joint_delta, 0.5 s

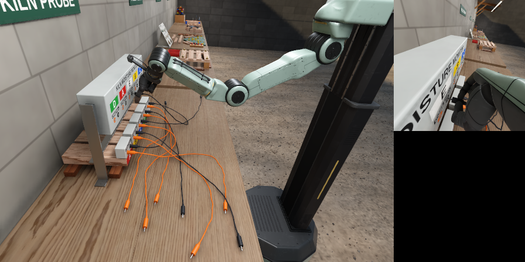R joints -11 56 63 -41 -100 99, 859 10 217, 46 1 -89, -5 -100 -3, 1, tips 23 40 129, 25 67 131, 8 54 75, -14 52 67. Torso joints 610. Base. Camera 614 939 622, -3 -85 -53, -100 0 6

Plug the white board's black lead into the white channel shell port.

R501506487501506504499t502511494i502490494m500499501r500499501 B500500500
